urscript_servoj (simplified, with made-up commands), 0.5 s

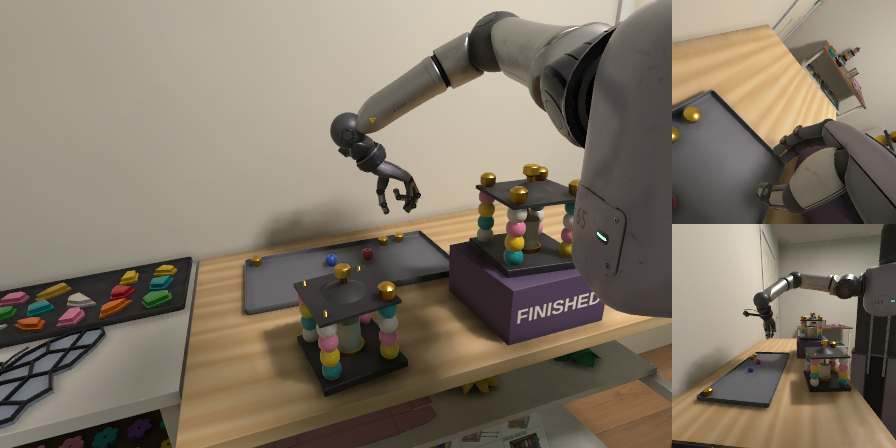R joints 152 72 0 91 97 97 -16, 311 -489 958, 0 1 -100, -94 -34 -1, 33, tips 12 17 104, 20 62 105, 6 62 105, -8 34 55. Torso joints 829. Base. Camera 255 316 1239, 22 -91 -36, -98 -20 -9
servoj([2.6577, 1.2542, -0.0011, 1.5952, 1.6937, 1.6948, -0.2846])
rq_move(151)
set_thumb([0.012, 0.017, 0.104])
set_index([0.020, 0.062, 0.105])
set_middle([0.006, 0.062, 0.105])
set_ring([-0.008, 0.034, 0.055])
set_torso([0.829])
set_base([0.000, 0.000, 0.0000])

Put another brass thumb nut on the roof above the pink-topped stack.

servoj([1.9549, 1.1398, 0.2813, 0.9513, 1.8852, 1.4494, -0.6822])
rq_move(145)
set_thumb([0.013, 0.016, 0.104])
set_index([0.020, 0.063, 0.105])
set_middle([0.006, 0.063, 0.105])
set_base([0.000, 0.000, 0.0002])
